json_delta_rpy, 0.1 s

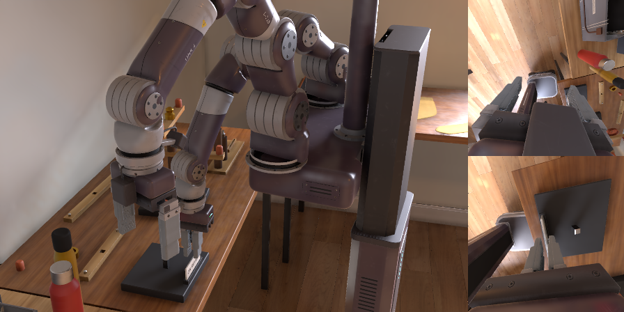R 253 221 85, 1 0 -100, 99 11 1, 14. L 139 572 371, 0 0 -100, 95 -32 0, 94. Base. Camera -275 1185 856, 36 -83 -43, -92 -40 -1

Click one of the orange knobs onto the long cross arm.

{}
